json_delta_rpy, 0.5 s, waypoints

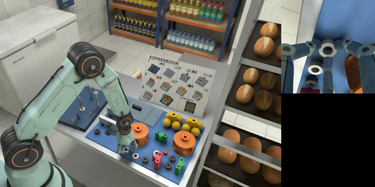R 335 -185 24, 0 0 -100, 99 -16 0, 25, tips 0 -21 145, 17 10 145, -17 9 144. Base. Camera -236 -592 1022, 65 37 -66, 50 -87 1

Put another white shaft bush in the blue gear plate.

{"arm": {"position": {"x": 0.9, "y": 2.8, "z": 20.0}, "grip": 0.07, "thumb": {"thumb_x": 0.0, "thumb_y": 19.7, "thumb_z": -10.1}, "index": {"index_x": -25.4, "index_y": -14.7, "index_z": -17.5}, "middle": {"middle_x": 24.1, "middle_y": -12.3, "middle_z": -15.1}}, "base": {"forward": 0.0, "left": 0.1, "turn_left": 0.0}}
